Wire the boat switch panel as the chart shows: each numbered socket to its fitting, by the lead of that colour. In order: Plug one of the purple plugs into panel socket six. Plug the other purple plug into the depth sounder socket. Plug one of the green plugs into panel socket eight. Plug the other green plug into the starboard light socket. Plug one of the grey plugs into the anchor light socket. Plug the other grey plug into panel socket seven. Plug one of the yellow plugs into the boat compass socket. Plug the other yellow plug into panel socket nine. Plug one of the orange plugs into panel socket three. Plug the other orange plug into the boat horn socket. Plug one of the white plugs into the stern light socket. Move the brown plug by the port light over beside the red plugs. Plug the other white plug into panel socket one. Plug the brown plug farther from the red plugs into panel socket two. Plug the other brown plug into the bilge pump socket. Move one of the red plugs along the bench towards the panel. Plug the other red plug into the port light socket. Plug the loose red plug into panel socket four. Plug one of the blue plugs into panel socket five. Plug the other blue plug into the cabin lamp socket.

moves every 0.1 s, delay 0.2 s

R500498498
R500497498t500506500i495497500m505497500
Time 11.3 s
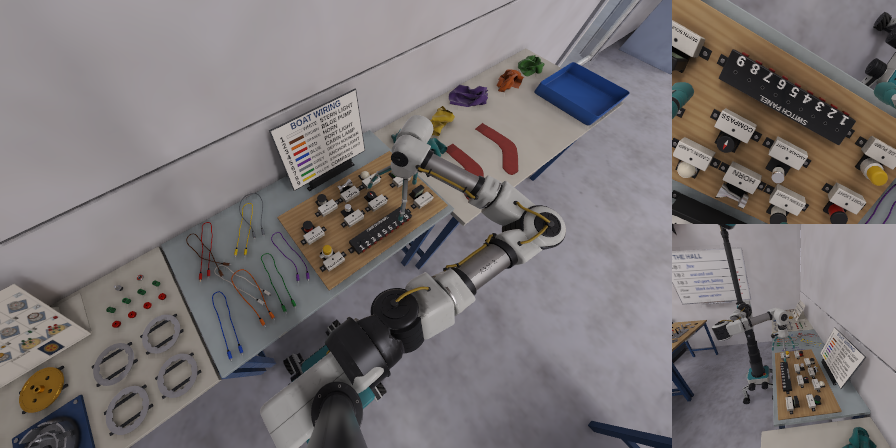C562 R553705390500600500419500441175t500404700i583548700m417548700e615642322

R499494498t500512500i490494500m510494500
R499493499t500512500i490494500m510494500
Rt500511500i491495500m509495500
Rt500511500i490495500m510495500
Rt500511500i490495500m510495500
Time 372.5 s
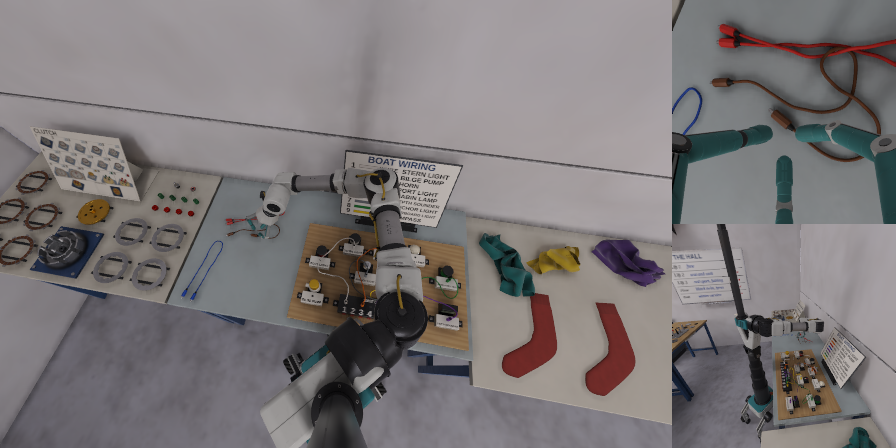C562 R418758381456590505589545489024t500481700i516510699m484510699e535665368

hold
hold
hold
R499498498
R499498497
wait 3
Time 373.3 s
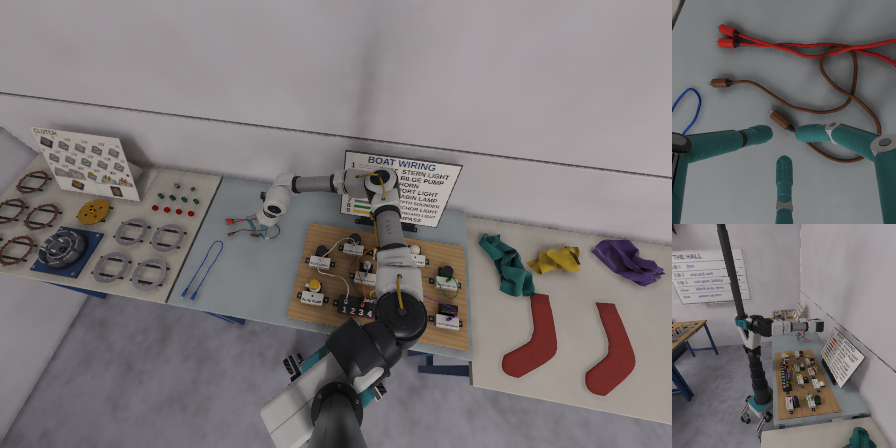C562 R418758380455589506588545489024t500481700i516510699m484510699e535665368

R495510499501502508500
R492521499502504515500
R491531499503505520500
R490532498504505521500
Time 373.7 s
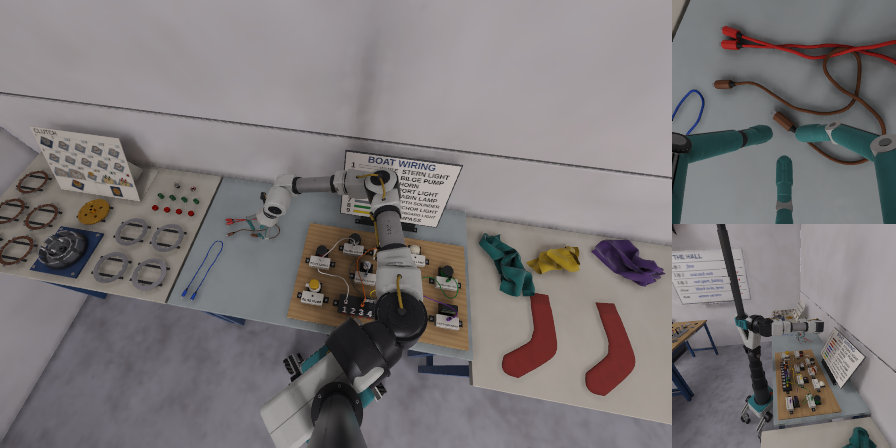C562 R417760381452587507586549488024t500481700i516509699m484510699e535666368

R492530498503503515500
R494525498
R497515499
hold
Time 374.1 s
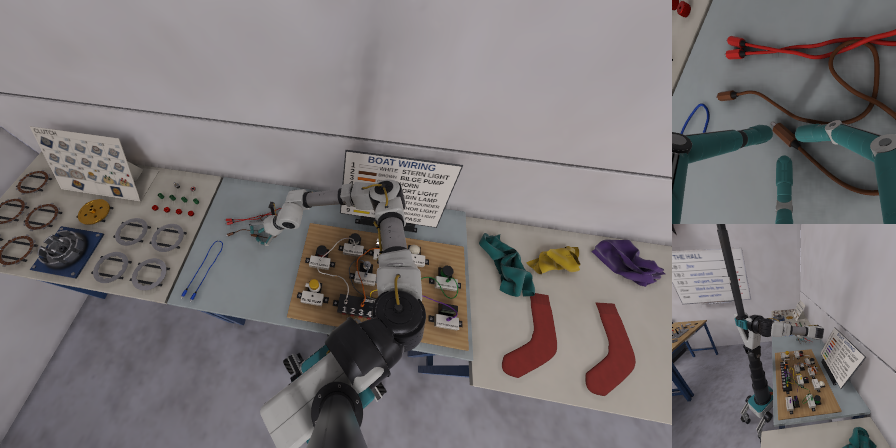C562 R413770381435575512574566486024t500481700i516509699m484510699e540676366

R500502498
hold
Rm500502501
hold
Rt500503500i488495498m512495499
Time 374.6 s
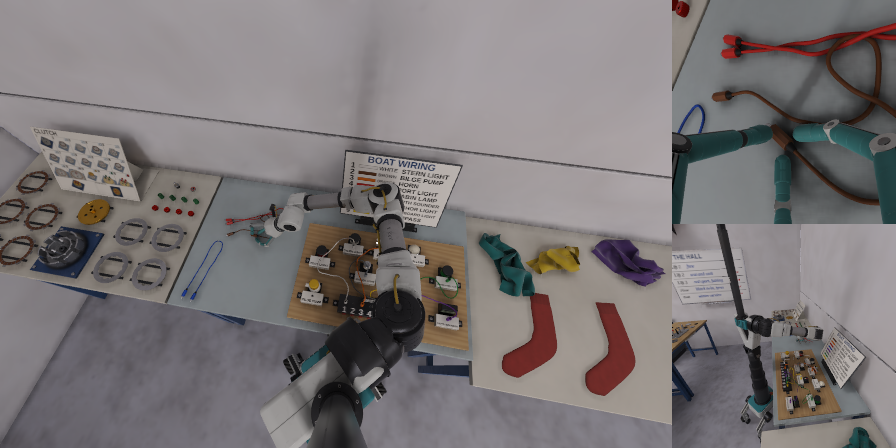C562 R412772381434574513573567486023t500481700i515507699m484508699e539679365

hold
R500501498i490496499m509497499
Ri494498499m506499499
Ri493499499
hold
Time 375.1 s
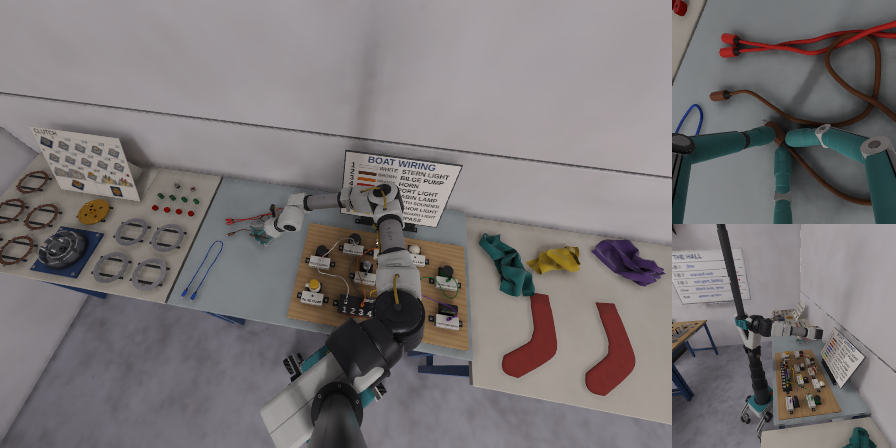C562 R412773381434574513573567486010t500484700i508504698m492503699e539679365

hold
Ri494499498
hold
hold
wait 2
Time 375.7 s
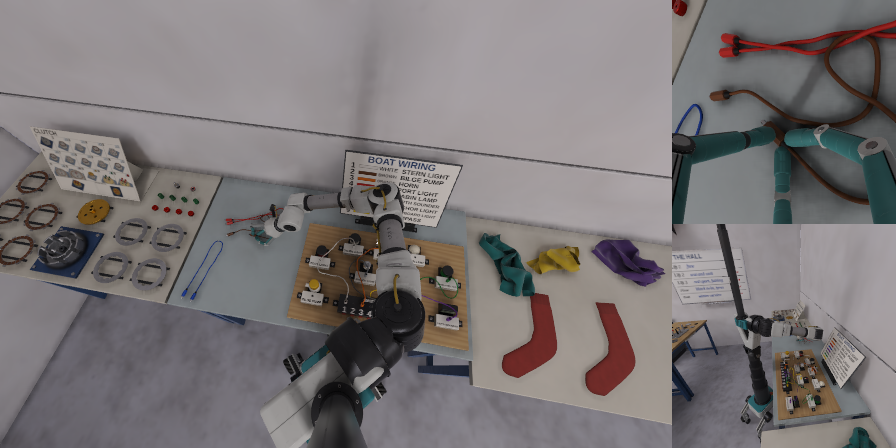C562 R412773381434574513573567486009t500484700i507503699m492503699e539679365

hold
R500498498
R500496498
R500493498
R499489498
R499486498
R499488498
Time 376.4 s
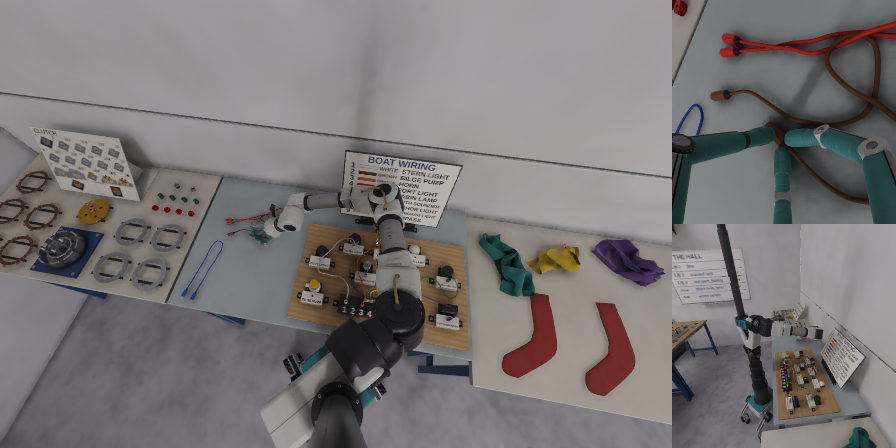C562 R412772381434574513573567486009t500484700i507503699m492503699e540679365

hold
hold
hold
R500485498
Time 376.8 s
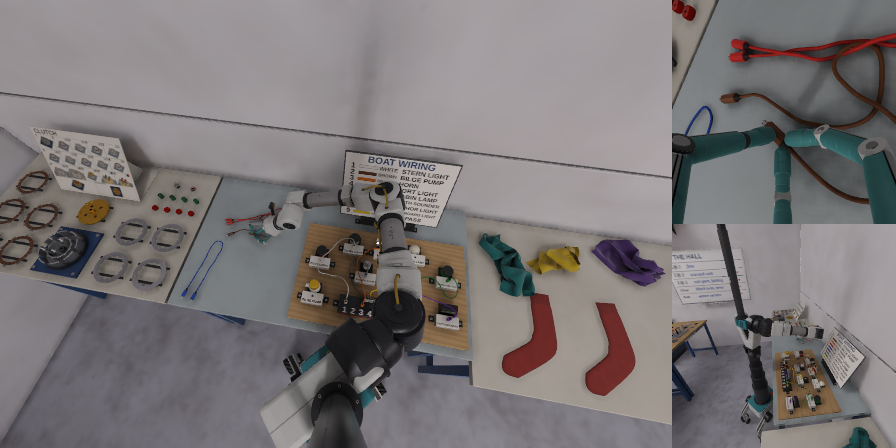C562 R412769381434574513573567486009t500484700i507503699m492503699e540677365

R500470498500501501500e508484503
R500453498
R500444497501501502500
R501438497501501502500
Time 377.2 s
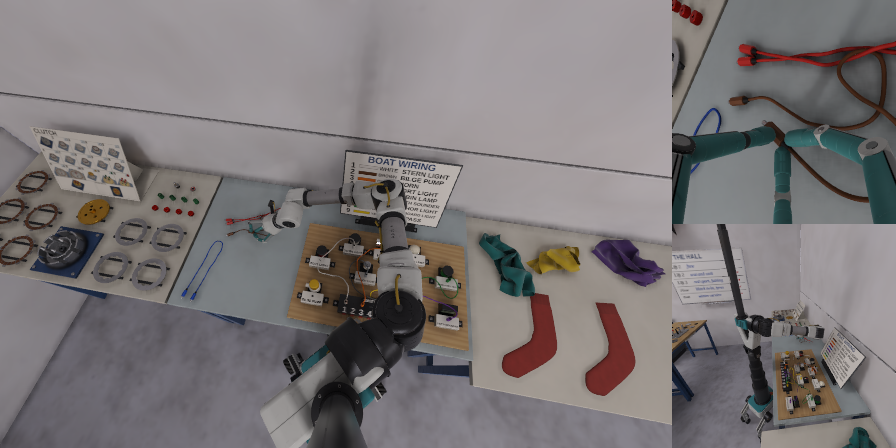C562 R412763381434574513572567486009t500484700i507503699m492503699e541676366

R500434497501502502500
R500432498500502503500e515472502
R500431497500502503500
R500431498
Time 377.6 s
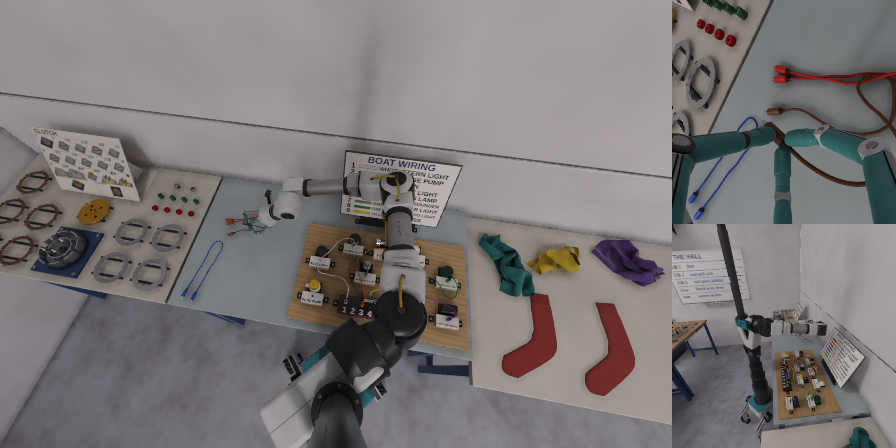C562 R412743381432572515570569485009t500484700i507503699m492503699e546667367

R500430497501501502500
R500431497501502502500
R500431498501502503500
R499431498501502503500
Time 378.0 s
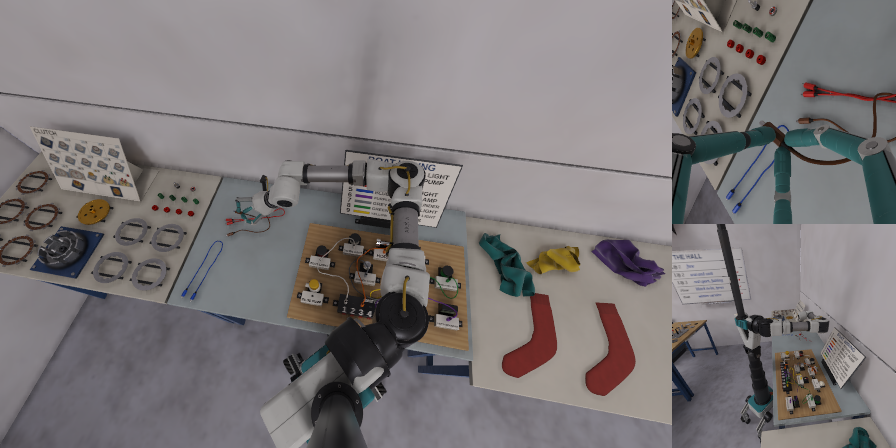C562 R412719381430570517568572484009t500484700i507503699m492503699e550657367

R499431500501502503500e506475498
R499431500501502503500e504474498
R499432502501502503500e504473497
R498431504
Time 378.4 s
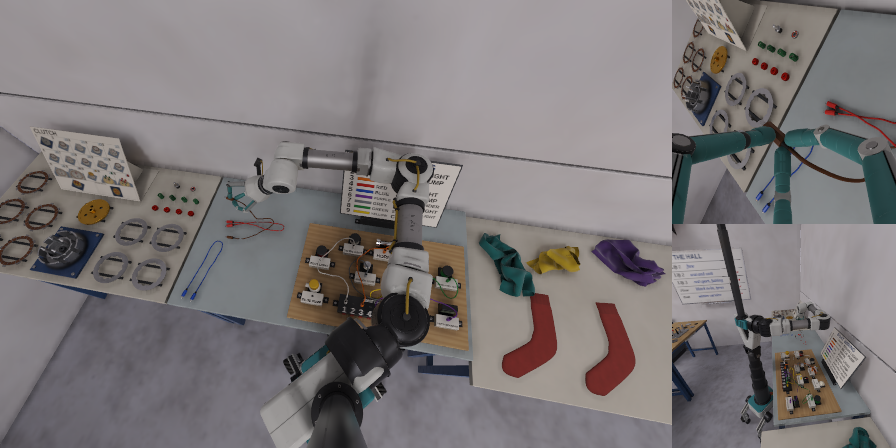C562 R412699381429567519565574483009t500484700i507503699m492503699e552649367

R498432506501501503500
R497431508501502503500
R496433510501502503500
R495433514501502503500
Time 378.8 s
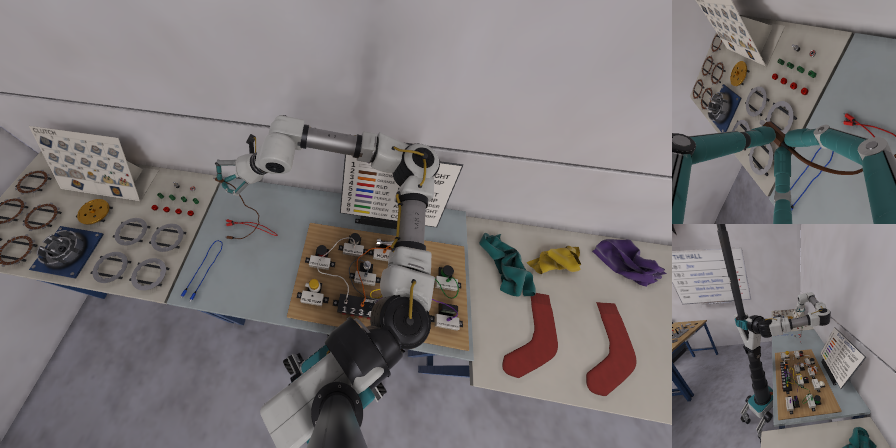C562 R412672383427565521562576482009t500484700i507503699m492503699e552639366

R493436519501502503500e488481499
R492440527501502503500e485481499
R490444534501502503500
R487454543501502503500
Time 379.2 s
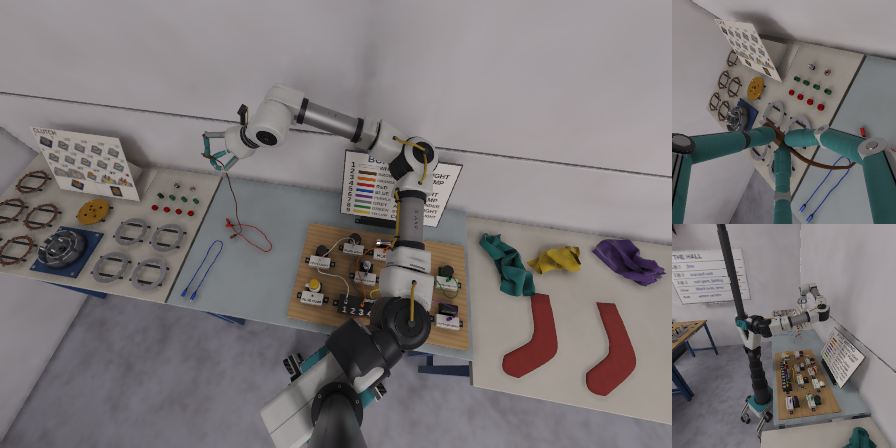C562 R410651389425562523559578482009t500484700i507503699m492503699e549633366

R485463549501502503500
R485472550502502503500
R487477546502502503500
R489481537
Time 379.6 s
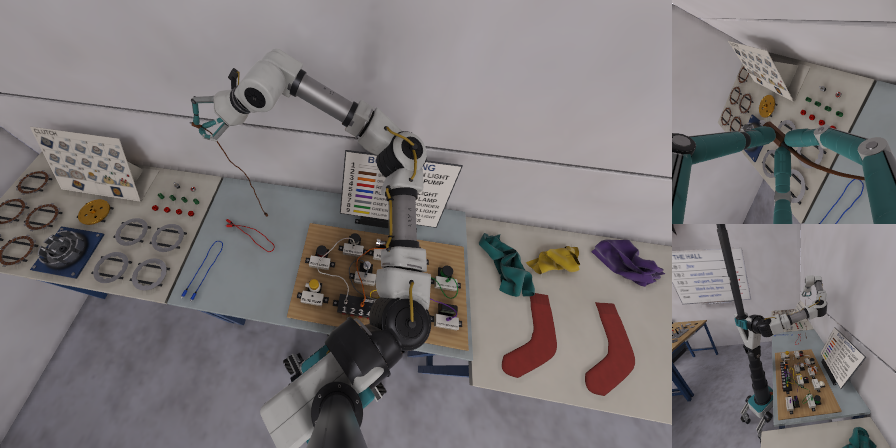C562 R405636405424560525557580481009t500484700i507503699m492503699e540628366

R492485527501502502500
R495491515
hold
R500497500
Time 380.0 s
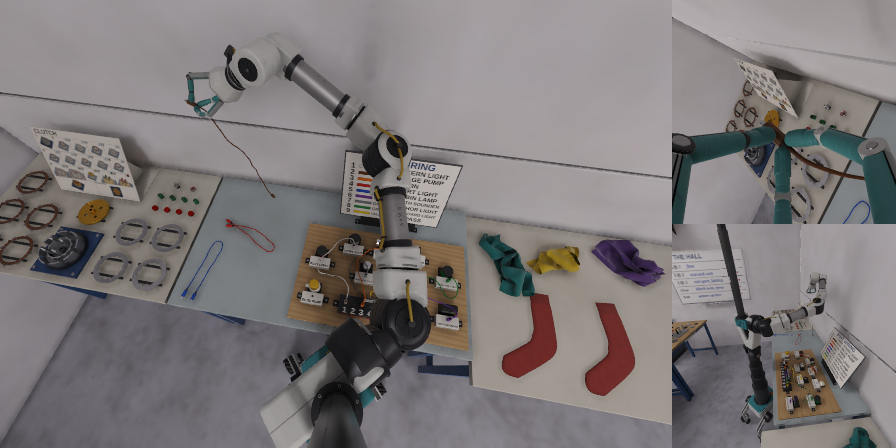C562 R402630418423558527554582481009t500484700i507503699m492503699e531627365

hold
hold
hold
hold
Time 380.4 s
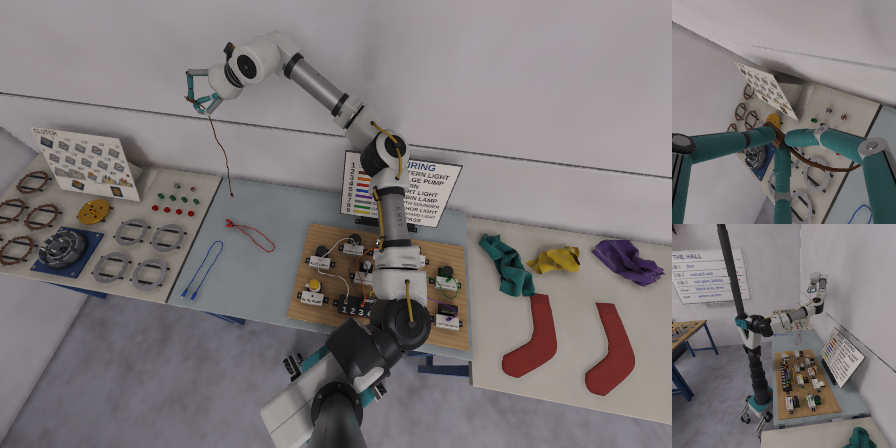C562 R401630419423557527554582481009t500484700i507503699m492503699e530627365

hold
hold
hold
hold
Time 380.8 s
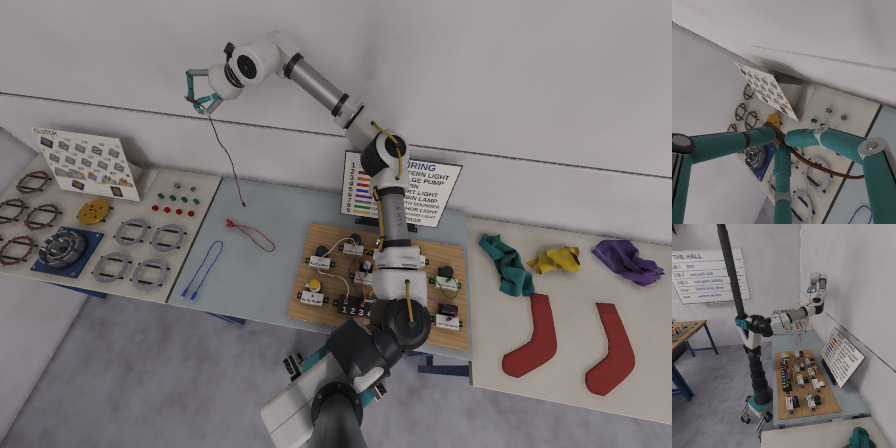C562 R401630419423557527554582481009t500484700i507503699m492503699e530627365

hold
hold
hold
hold
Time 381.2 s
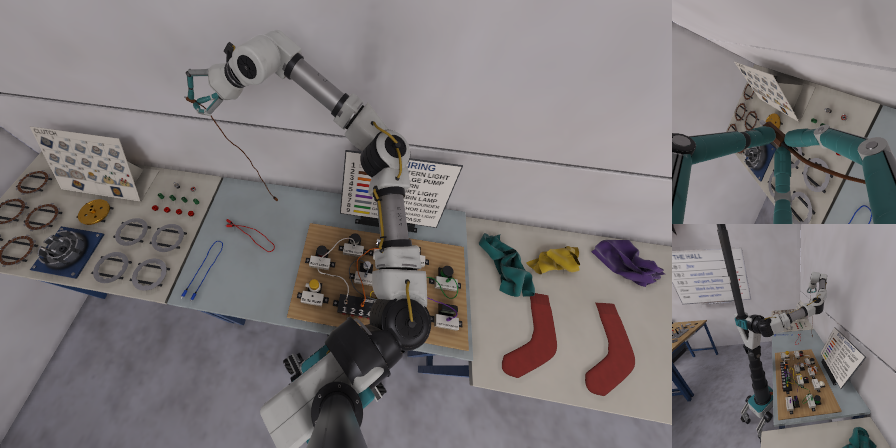C562 R402630419423557527554582481009t500484700i507503699m492503699e530627365

hold
hold
hold
hold
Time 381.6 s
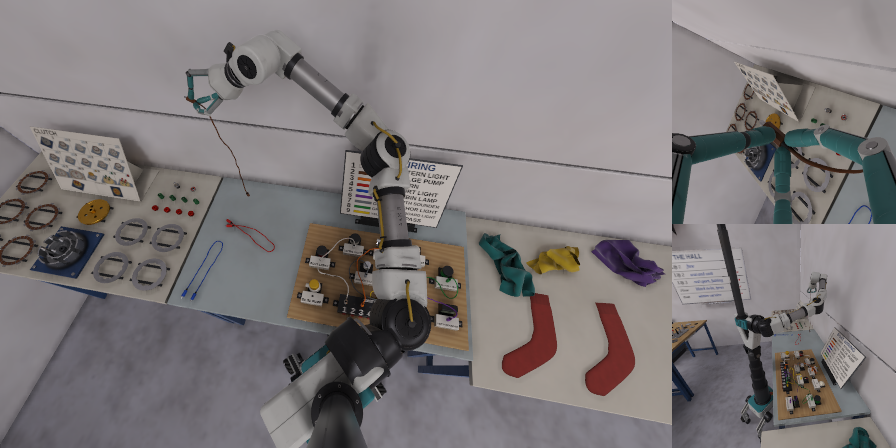C562 R402630419423557527554582481009t500484700i507503699m492503699e530627365

hold
hold
hold
hold
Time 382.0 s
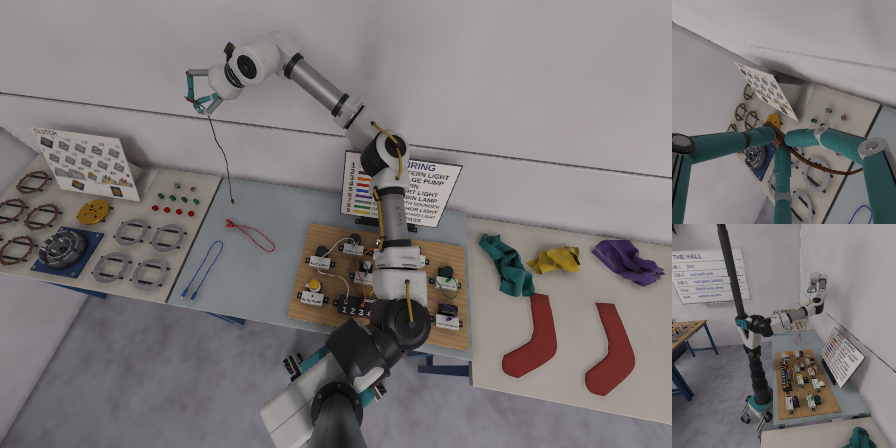C562 R402630419423557527554582481009t500484700i507503699m492503699e530627365

hold
hold
hold
hold
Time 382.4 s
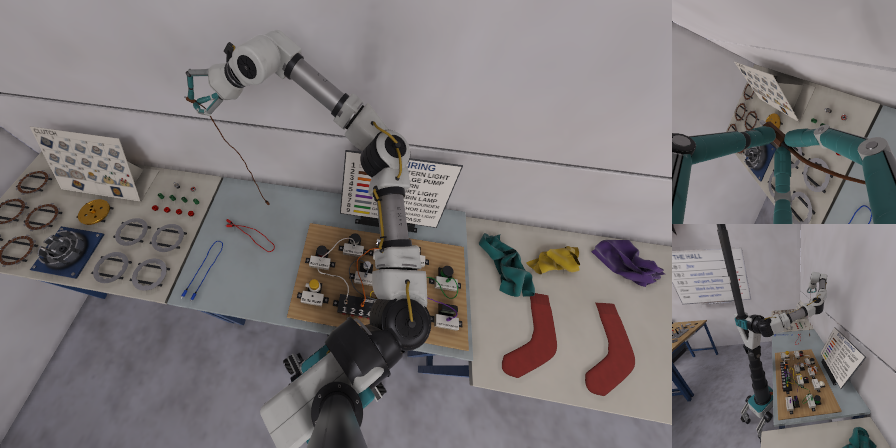C562 R401630419423557527554582481009t500484700i507503699m492503699e530627365

hold
hold
hold
hold
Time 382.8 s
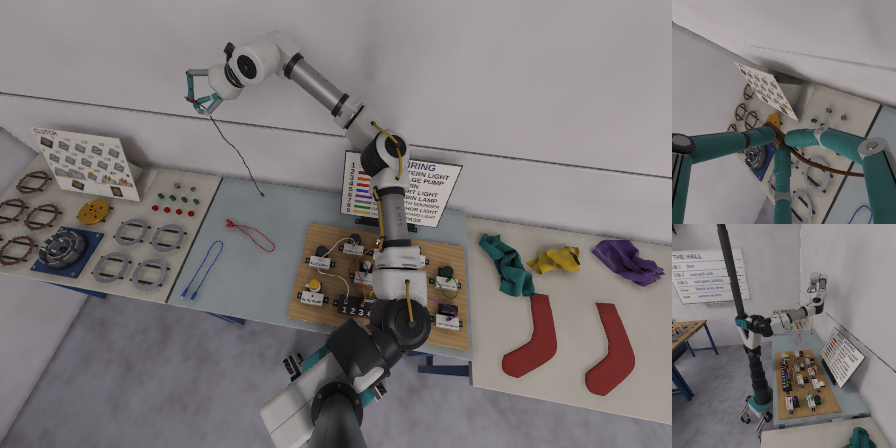C562 R401630419423557527554582481009t500484700i507503699m492503699e530627365

hold
hold
hold
hold
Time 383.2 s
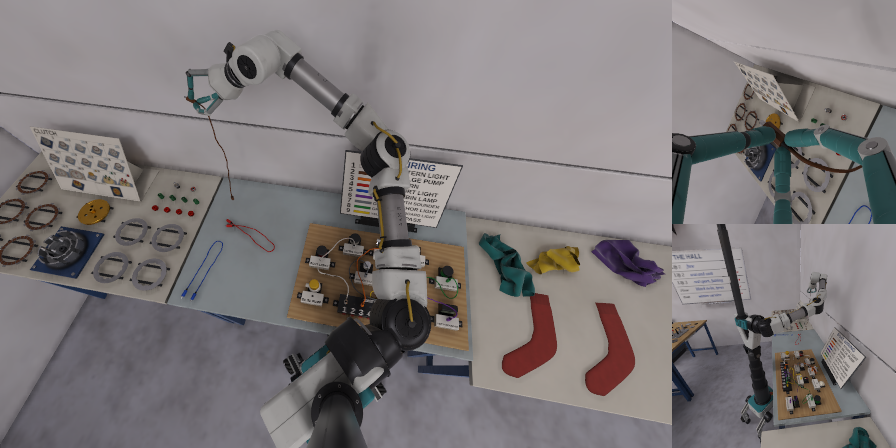C562 R401630419423557527554582481009t500484700i507503699m492503699e530627365

hold
hold
hold
hold
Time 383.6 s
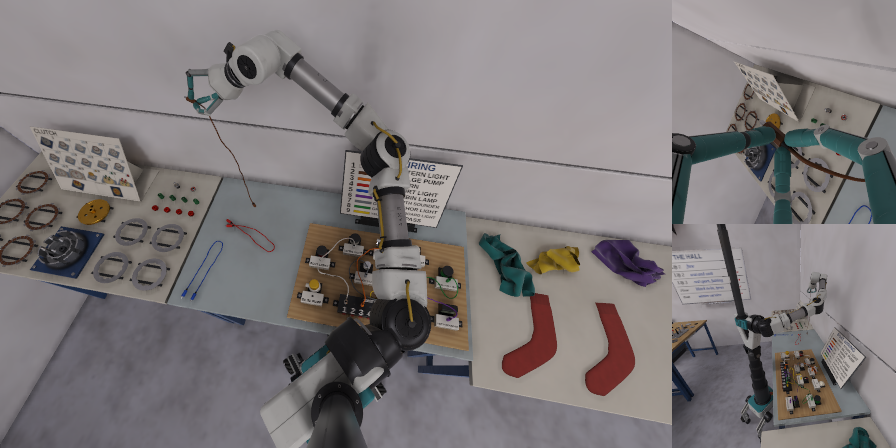C562 R401630419423557527554582481009t500484700i507503699m492503699e530627365

hold
hold
hold
hold
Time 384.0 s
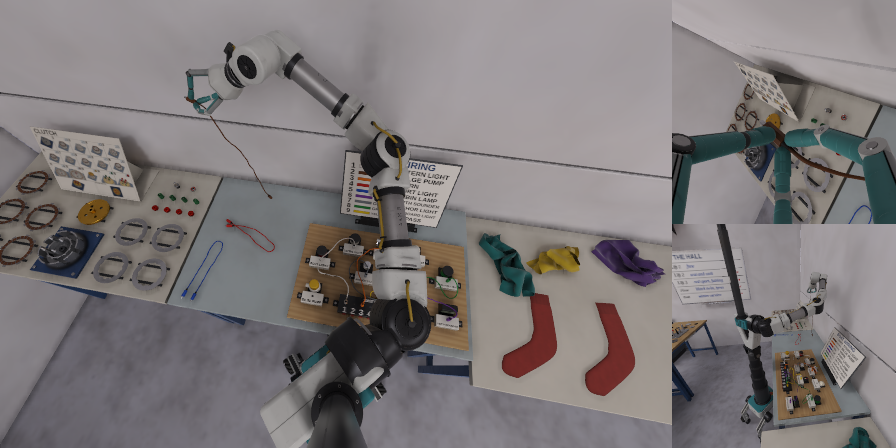C562 R401630419423557527554582481009t500484700i507503699m492503699e530627365

hold
hold
hold
hold
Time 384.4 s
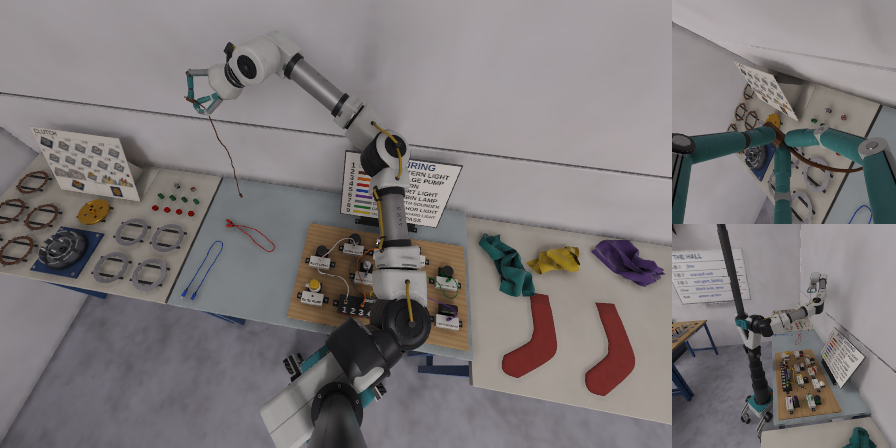C562 R401630419423557527554582481009t500484700i507503699m492503699e530627365

hold
hold
hold
hold
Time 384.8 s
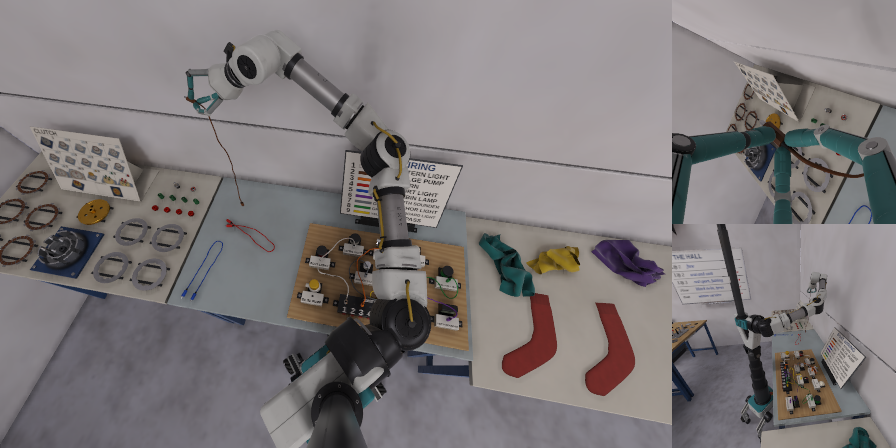C562 R401630419423557527554582481009t500484700i507503699m492503699e530627365

hold
hold
hold
hold
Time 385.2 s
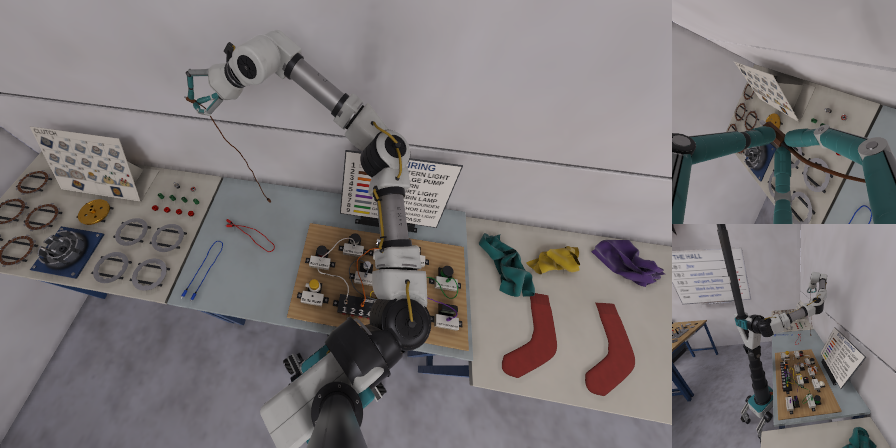C562 R401630419423557527554582481009t500484700i507503699m492503699e530627365

hold
hold
hold
hold
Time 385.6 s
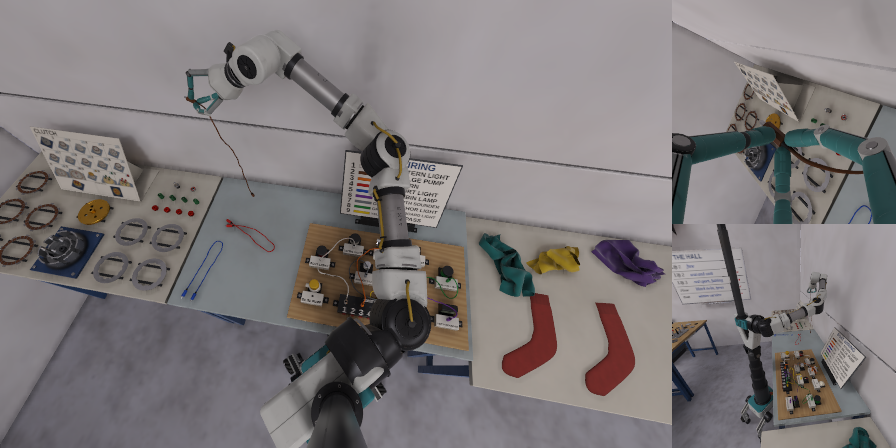C562 R401630419423557527554582481009t500484700i507503699m492503699e530627365

hold
hold
hold
hold
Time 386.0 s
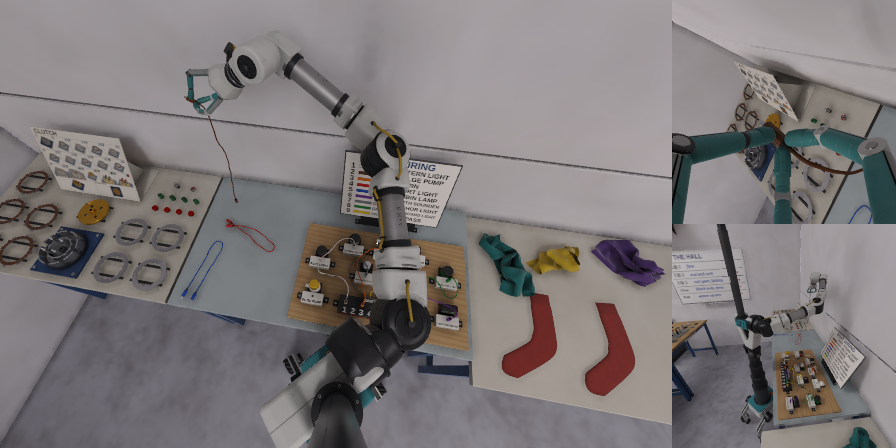C562 R401630419423557527554582481009t500484700i507503699m492503699e530627365

hold
hold
hold
hold
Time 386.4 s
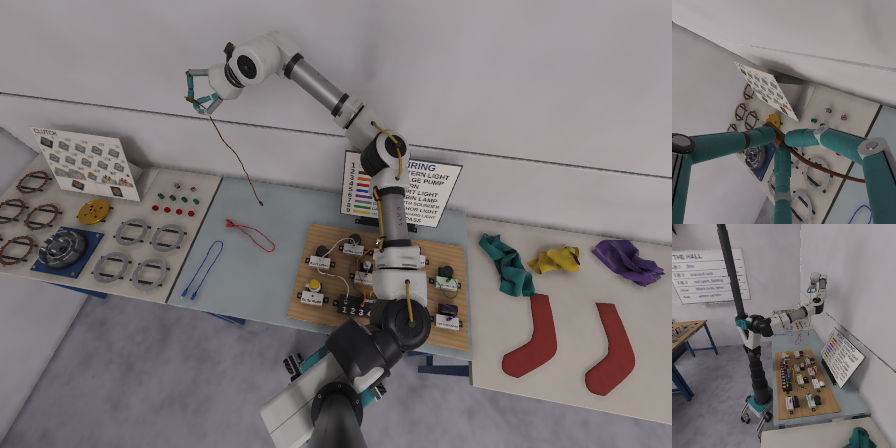C562 R401630419423557527554582481009t500484700i507503699m492503699e530627365

hold
hold
hold
hold
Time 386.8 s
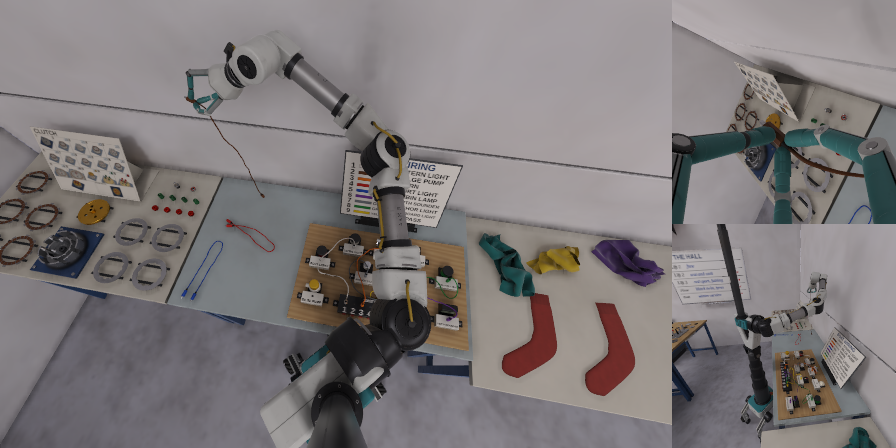C562 R401630419423557527554582481009t500484700i507503699m492503699e530627365

hold
hold
hold
hold
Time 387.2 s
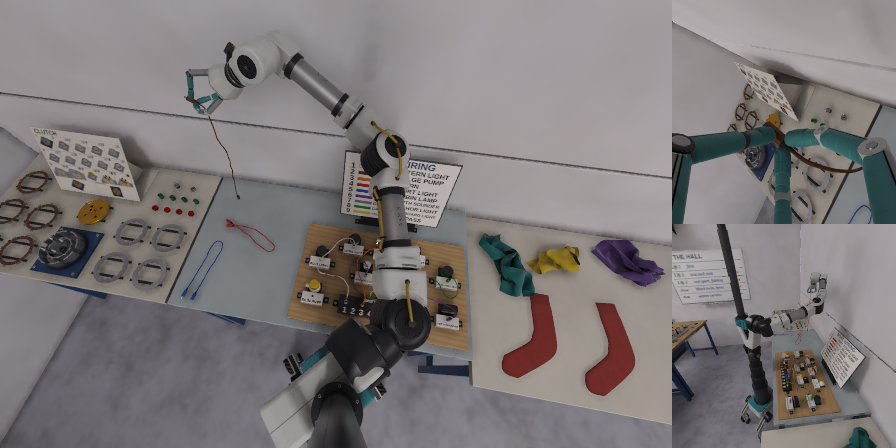C562 R401630419423557527554582481009t500484700i507503699m492503699e530627365

hold
hold
hold
hold
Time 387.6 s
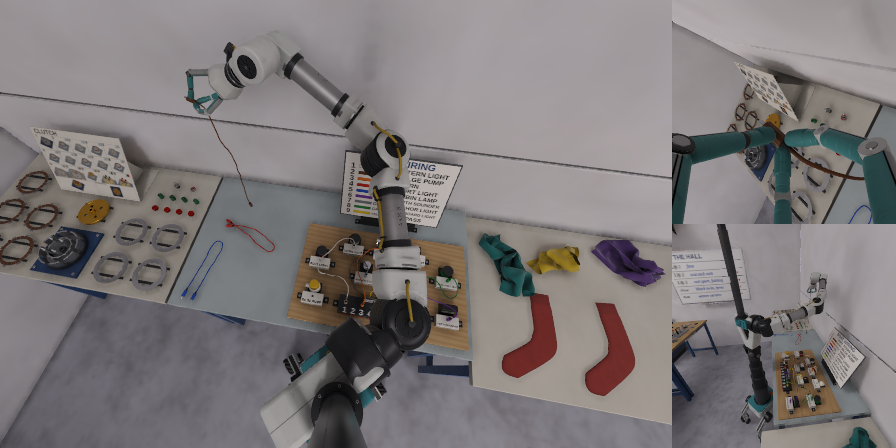C562 R401630419423557527554582481009t500484700i507503699m492503699e530627365

hold
hold
hold
hold
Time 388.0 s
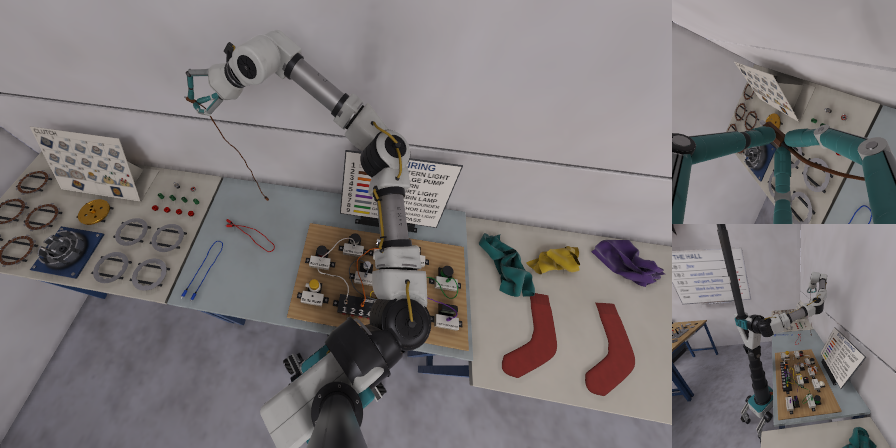C562 R401630419423557527554582481009t500484700i507503699m492503699e530627365

hold
hold
hold
hold
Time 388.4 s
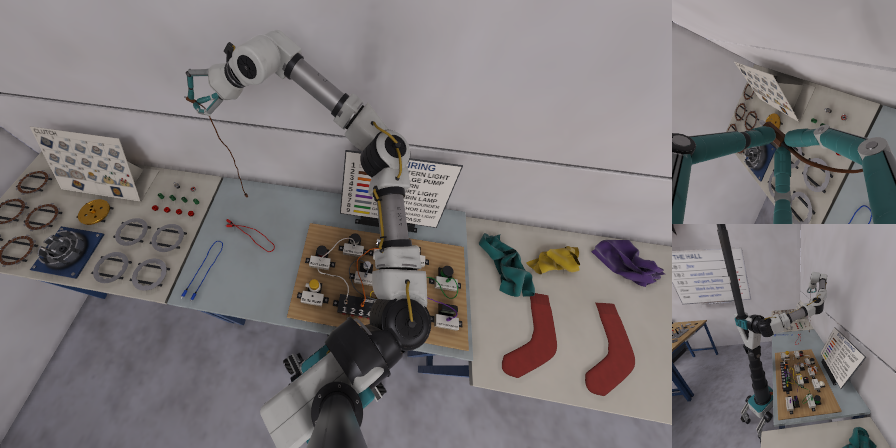C562 R401630419423557527554582481009t500484700i507503699m492503699e530627365

hold
hold
hold
hold
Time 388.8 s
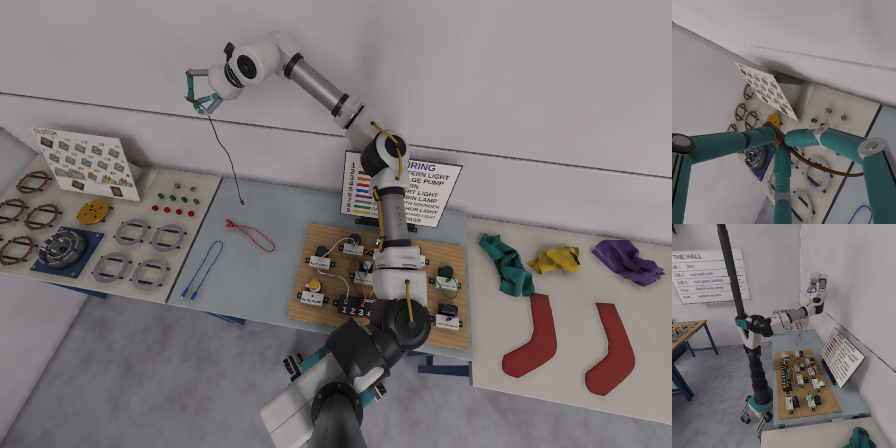C562 R401630419423557527554582481009t500484700i507503699m492503699e530627365

hold
hold
hold
hold
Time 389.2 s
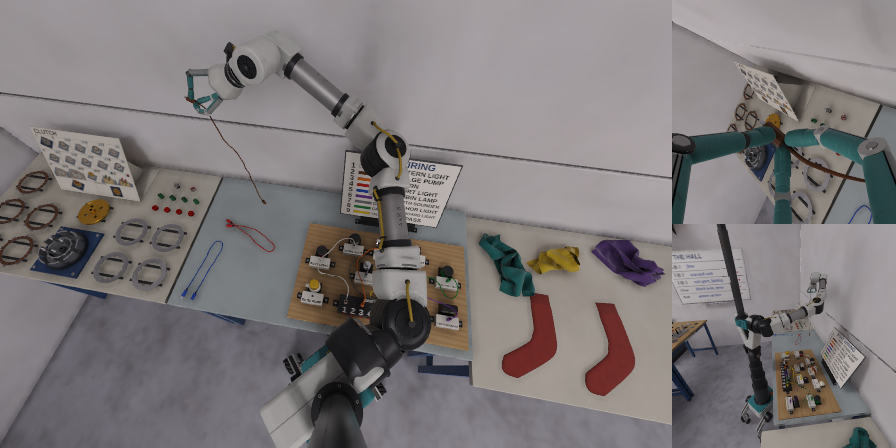C562 R401630419423557527554582481009t500484700i507503699m492503699e530627365

hold
hold
hold
hold
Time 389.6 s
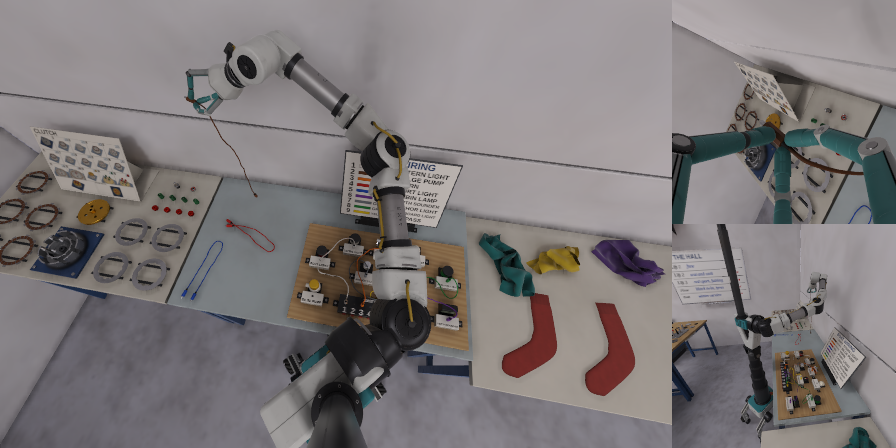C562 R401630419423557527554582481009t500484700i507503699m492503699e530627365

hold
hold
hold
hold
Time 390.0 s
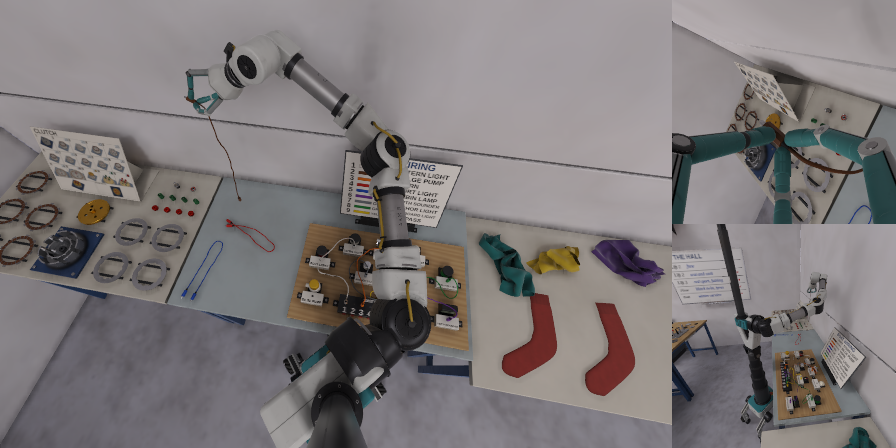C562 R401630419423557527554582481009t500484700i507503699m492503699e530627365

hold
hold
hold
hold
